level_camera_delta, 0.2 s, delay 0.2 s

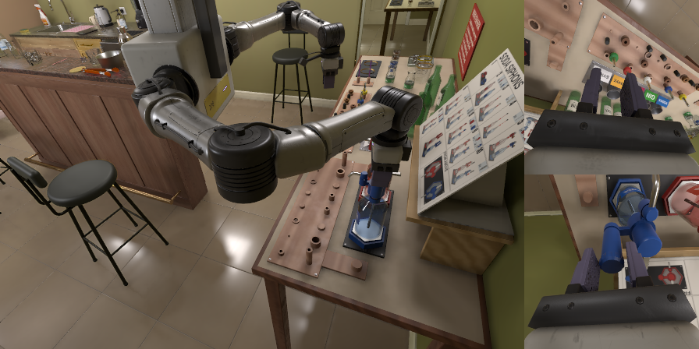R 231 459 507, 0 100 0, 27 0 96, 38. L 212 468 1072, 0 100 0, 8 0 100, 29. Base. Camera 751, -7 65 76, 99 10 0

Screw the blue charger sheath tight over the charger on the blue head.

R500500500500433499500 L500500500 B500500500
